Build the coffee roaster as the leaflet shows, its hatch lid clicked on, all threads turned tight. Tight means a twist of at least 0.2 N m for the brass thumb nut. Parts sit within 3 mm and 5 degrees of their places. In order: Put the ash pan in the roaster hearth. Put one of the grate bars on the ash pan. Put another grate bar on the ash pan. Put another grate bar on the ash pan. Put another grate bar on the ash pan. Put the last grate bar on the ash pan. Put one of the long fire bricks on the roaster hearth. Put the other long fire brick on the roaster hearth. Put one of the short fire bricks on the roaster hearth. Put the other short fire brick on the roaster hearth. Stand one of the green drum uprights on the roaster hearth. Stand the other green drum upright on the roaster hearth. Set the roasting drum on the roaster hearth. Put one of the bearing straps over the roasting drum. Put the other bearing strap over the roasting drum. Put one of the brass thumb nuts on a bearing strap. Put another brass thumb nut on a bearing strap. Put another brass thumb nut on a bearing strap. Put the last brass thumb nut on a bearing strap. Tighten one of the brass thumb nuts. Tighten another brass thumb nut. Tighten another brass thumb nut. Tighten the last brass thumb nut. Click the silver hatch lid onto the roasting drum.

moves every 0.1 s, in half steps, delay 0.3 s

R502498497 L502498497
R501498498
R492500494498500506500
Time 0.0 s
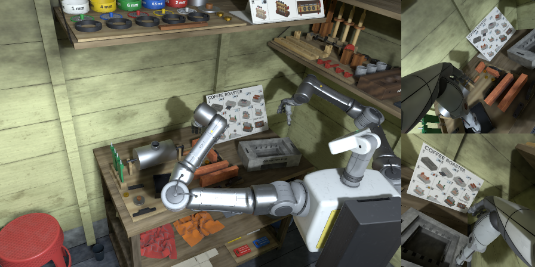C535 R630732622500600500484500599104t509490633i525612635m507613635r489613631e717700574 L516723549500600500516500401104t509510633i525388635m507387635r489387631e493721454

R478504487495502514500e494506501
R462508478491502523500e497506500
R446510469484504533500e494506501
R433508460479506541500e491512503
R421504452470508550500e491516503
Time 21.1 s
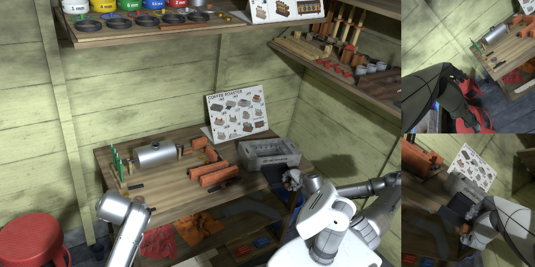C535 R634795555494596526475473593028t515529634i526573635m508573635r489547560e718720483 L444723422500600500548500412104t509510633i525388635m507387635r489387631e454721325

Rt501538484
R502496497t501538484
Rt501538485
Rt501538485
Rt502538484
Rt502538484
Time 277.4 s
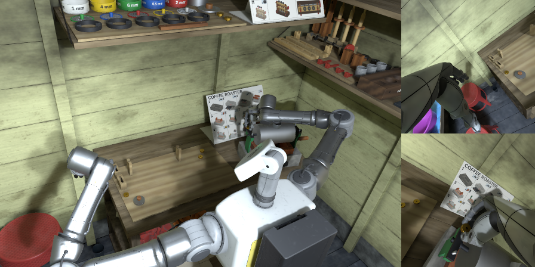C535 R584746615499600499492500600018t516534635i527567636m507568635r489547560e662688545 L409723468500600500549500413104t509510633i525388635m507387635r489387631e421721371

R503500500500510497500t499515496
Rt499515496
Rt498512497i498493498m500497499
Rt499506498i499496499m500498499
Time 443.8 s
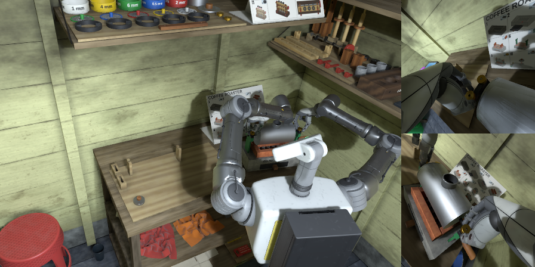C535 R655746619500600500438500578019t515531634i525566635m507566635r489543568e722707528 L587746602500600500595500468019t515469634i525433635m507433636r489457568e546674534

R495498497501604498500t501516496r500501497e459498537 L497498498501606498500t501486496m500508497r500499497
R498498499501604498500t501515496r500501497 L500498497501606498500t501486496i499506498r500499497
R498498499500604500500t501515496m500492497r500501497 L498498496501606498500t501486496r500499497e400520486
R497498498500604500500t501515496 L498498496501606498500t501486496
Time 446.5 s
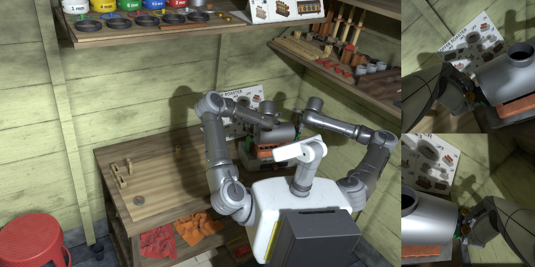C535 R654746618501600499499501600026t515528635i526569636m507570636r489546560e719706530 L586746602501600500554499416025t515471634i525430635m506429636r489453560e529670532

R498496499502440504500t500501500r500498507 L498500496499440502500i501499500r500501506
Rr500499505 Lr500502505
Rr500500504 L496498495i500499500r500501504
Rt500501500 Lr500502504
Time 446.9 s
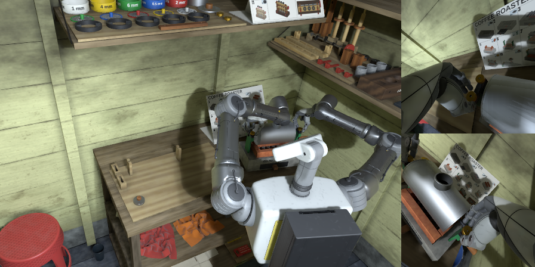C535 R654746618501600500439501579029t515527634i526572635m507573635r489545565e722706528 L586746602501600500594499466028t515472634i525429635m506427635r489454562e544673535

Ri499500500
Ri499501500 Lr500500502
R501500498 Lr500500501
R501500498 L498500499r500500501
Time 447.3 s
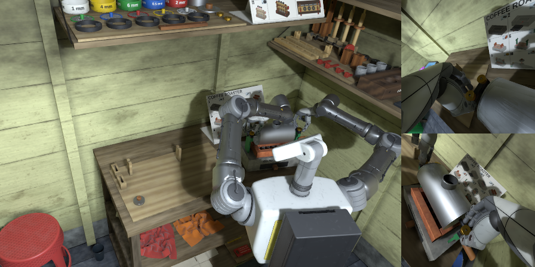C535 R654746618500600500431499573029t515528634i526572635m507573635r489544571e722706528 L586746602501600500597499475028t515471634i526427635m506427635r489456569e547675535

hold
hold
hold
Rt501504500i501497500m500498501 Lt500497500i500503500m500503500
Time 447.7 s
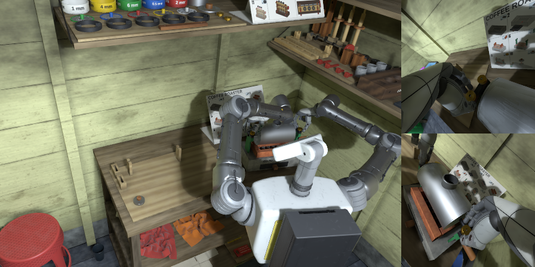C535 R655746619500600500432499573029t515528634i525573635m507573635r489544571e722706528 L586746602501600500597499475028t515472634i525427635m506427635r489457571e547675535

Rt501506500i501495500m500496500 Lt501496500i500505500m500505500
Rt500501500i500495500m500495500 Lt501496500
Ri500495500m500495500 Lt500501500i500505500m500505500
Ri500495500m500495500 Li500505500m500501500
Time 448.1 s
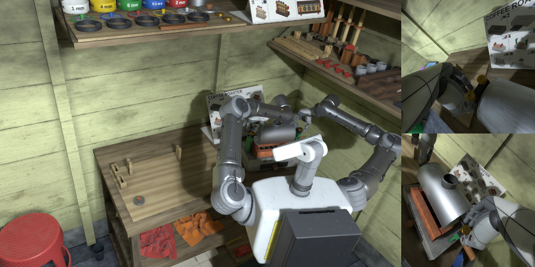C535 R655746619500600500432499573027t515529635i526572635m507572635r489544571e722706528 L586746602501600500597499475026t515471634i526429635m506428635r489457571e547675535

Ri500495500m500495500 Lt500499500i500501500
Ri500494500m500499500 Lt501491498i500501499m500502498r500500499
Ri500494500 Lt502486497i499502499m500505498r500500497
Rt501508499i499498499m500497499 Lt501490498i499502499m500504499
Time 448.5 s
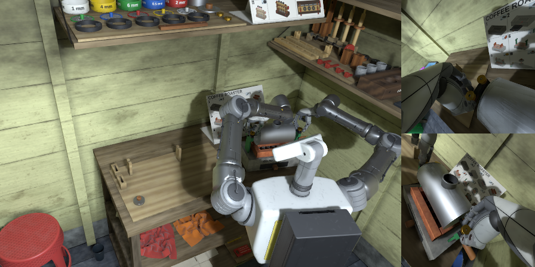C535 R655746619500600500432499573022t515528635i526566636m507567635r489544571e722706528 L586746602501600500597500475022t515471634i526433636m506432636r489457571e547675535

Rt501513497i498496498m500494498r500500497 Lt501491498i499503499m500504499r500500497
Rt501513497 Lt501490498i499504499m500505498r500500497
Rt501513497i499493498m499493498r500500497 Lt501490498r500500497
R500498497498520499500t501512497m499493497r500500497 L497498498500518500500t501490498r500499497e494494498
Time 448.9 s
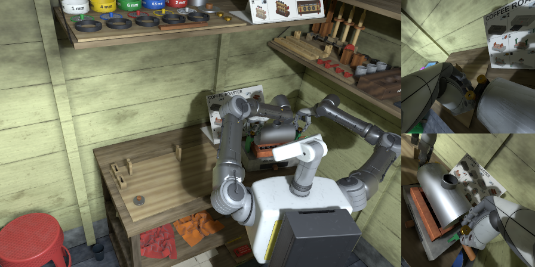C535 R655746619499600500432499573020t515529635i526564636m507566636r489544571e722706528 L586746602501600500597499475020t515468634i525433635m506432635r489457568e547675535

R500498497498560499500t501512497r500500497 L497498498500560500500t501489497r500499497
R498498496501590498500t501513497m500493497r500500497 L497498498502592501500t501488497i500505499m500505498r500499497
R495498497501602498500t501514496m500492497r500501497 L495498497501604498500t501487496i500505498m500506498r500499497e403482489
R495498497501604498500t501516496i498492497m500491497r500501497 L495498497501606498500t501486496i499506498
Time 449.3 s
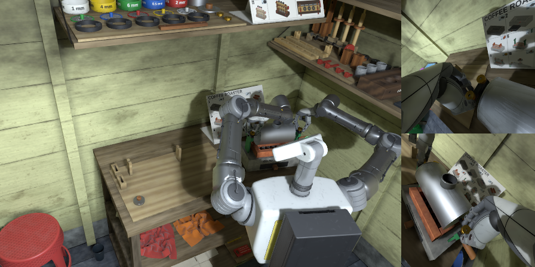C535 R655746619500600499441500581019t515530634i526563636m507565636r489544567e722705528 L587746602500600500593500464019t515469634i525433635m506433635r489456565e542672534

R497498498501604498500t501516496r500501497 L498498496501606498500t501486496r500499498
R497498498500606500500t501516496m499490496e433502554 L500498497501606498500t501486496m500507497r500498499e400518486
R497498498500606500500t501516496r500501498 L500498497501606498500t501487496
R496496495500584497500t501516496 L498496496501586498500t501487496
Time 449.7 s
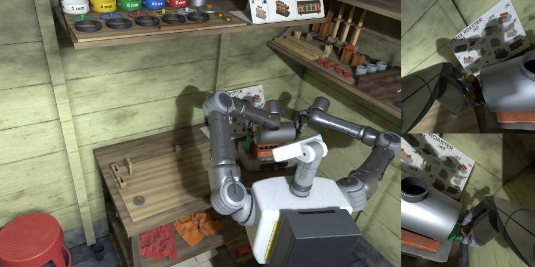C535 R655746619500600500502500600018t515530634i526563636m507566636r489544563e719706531 L586746602500600500551500414019t516468634i526434635m507433635r489455561e526669532

R496496495500544497500t501516496r500502499 L497496498501546498500t501487496
Rt501516495 Lt501486496
Rt501516496 Lt501486496
Rt500514497i499493498m500492497 Lt501486496
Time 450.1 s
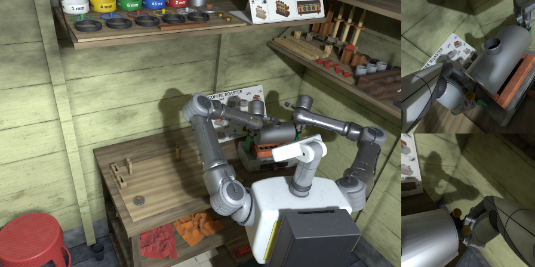C535 R655746619499600500571500570018t515530634i526563636m507565636r489546561e705707542 L586746602499600500476500403019t515468634i525433635m507433635r489453560e507673529

Rt500512497i499494498 Lt501486496
Rt500514497i499493498 Lt501486496
Rt500515496m499491496 L498496496t501486496
Rt500516496i498492497 Lt501486496
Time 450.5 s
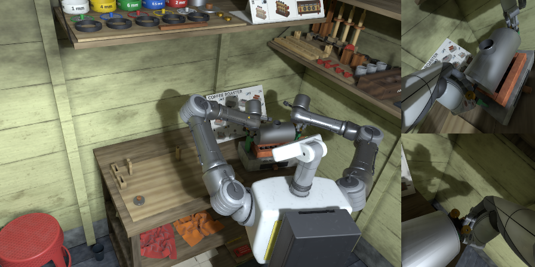C535 R655746619500600500573500569018t515530635i526563636m507565636r489547560e704707542 L586746602500600501474500403019t516468634i525433635m507433635r489453560e506674528

Rt500514496i498493497 Lt501486496i500505498
Rt500512497i499494498m500492497 Lt500486496
Rt500514496 Lt500486496
Rt500512497m500493497 Lt500489497i499504499m500505498
R498496496500496500500t500504499i499498499m500497499 L498494496500496500500t500496499i499501500m500502499
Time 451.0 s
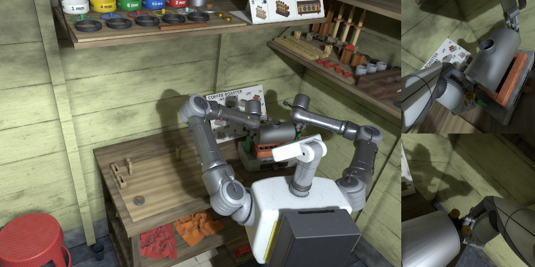C535 R655746619500600500572500569018t515530635i526563636m507565636r489547560e704707542 L586746602500600500474500403019t516468634i526434635m507433635r489453560e506674528

R498496496500488500500t500499500i499500500m499500500 L498494496500488500500t500501500i500499500m500499500
R498498496500456500500i499501500m499500500 L501496496498456499500e536488508
R500498497500420500500t500499500m500501500 L501498496498420499500t500501500i500499500
R502498497500402500500t500499500i500501500e563496451 L501496496500402500500t500501500i500499500m500500499e589484519
R502498497500398500500t500498499i500502499m500503499 L500498497500396503500t500503500i500497500m500498500
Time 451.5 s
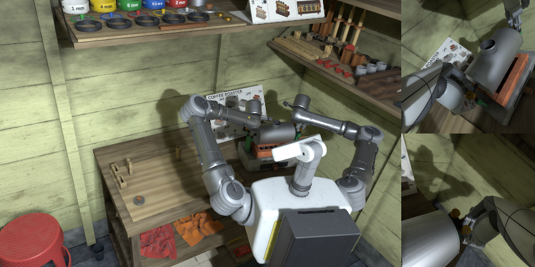C535 R654746619500600500567500575021t515529635i526565636m506566636r489547560e707706540 L586746602500600500483500402021t515469634i526432635m507431635r489453560e509672529

R498496496502398501500t499496500i500506499m500507500r500499503 L498498499500396503500t500502500
R498496496500398503500t500498500i500507499m500506500r500499505 L497500498500398503500t500501500m500498500e612512517
R498496499500398503500t500501500r500499506 L497500498499398502500i500499500r500501503
R498496499500402503500i500502500r500499506 L498498496499402502500i500499500r500501505
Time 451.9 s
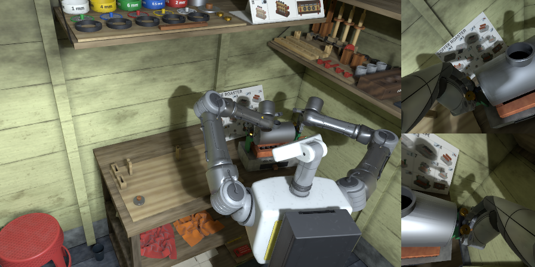C535 R655746619501600499501501600025t515527634i526568636m506568635r489547560e720706530 L586746602501600500552499415025t515471634i526430635m507429635r489453560e528670532

R498496499500436503500t500503500r500499505 L498500496499434502500i500499500r500501506
R496496499500476503500r500498504 L498500496r500502505
R495494497502496501500i500499500 Li500499500r500502504
Rr500499502 Lr500502504
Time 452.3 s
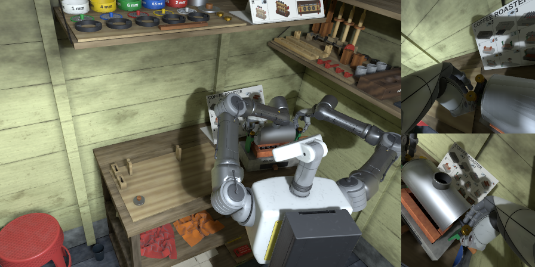C535 R655746619501600500435501576030t515527634i526574635m507573636r489545568e721705528 L586746602501600500596499470027t515472634i526429635m507428635r489454564e546674535

hold
hold
Rt501504500i500497501m500496500 Lt500497500i500502500m500503500r500500501
Rt501506500i500496501m500494500 Lt501496500i500504500m500505500
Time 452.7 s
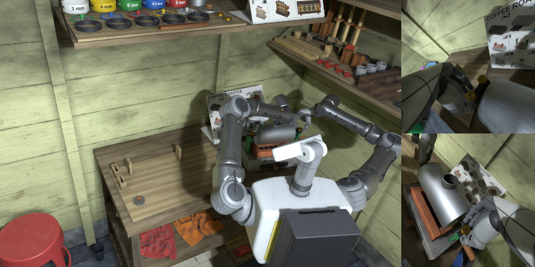C535 R654746619500600501431500573029t515528635i526573635m507573636r489543571e722705528 L586746601501600500597499475028t515471634i526428635m507428635r489456570e547675535

Rt500501500i500495500 Lt501496500m500505500
Ri500493499m500494499 Lt500501500i500504500m500505500
Ri500493499m500499499 Li500504500m499500500
Ri500494500 Li500504500m500499500
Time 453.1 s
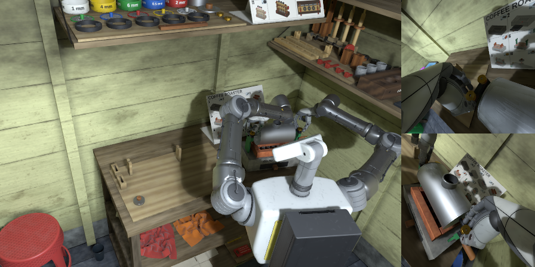C535 R655746619500600500431500573023t515530635i526570636m507569636r489543572e722705528 L586746602500600500597500475023t515469634i526430635m507431635r489457571e547675535

Rt501503499i500499500m500499500 Li499504500
Rt501509498i499499499m500496499r500500499 Lt500495499i499500500m500503499
Rt502514497i499497498m500494498r500500497 Lt501491498i499502499m500506498r500500498
Rt501513497i499496498 Lt501492499m500505499r500500497
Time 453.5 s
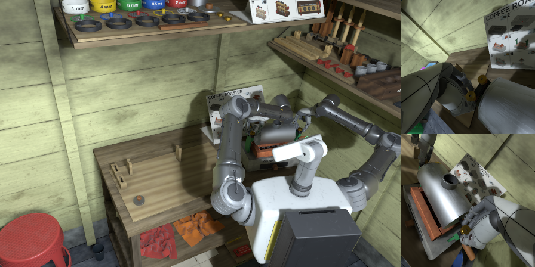C535 R655746619500600500431500573021t515528635i526564636m507567635r489543572e722705528 L586746602500600500597500475023t515472634i526433635m507431636r489457571e547675535

R500498497500524500500t501512497i499495498r500500497 L498498496500522500500t500493499i499504499m500504499r500500497
R500498497498566499500t501512497r500500497 L497498498500564500500t500492499m500504499r500500497e449478493
R498498496498594499500t501513497m500494498r500500497 L497498498500594500500t501490497i499505498m500504498r500500497
R495498497501602498500t501513496i499494498m500493497r500500497 L495498497501604498500t501488497i499506498m500504498r500500497
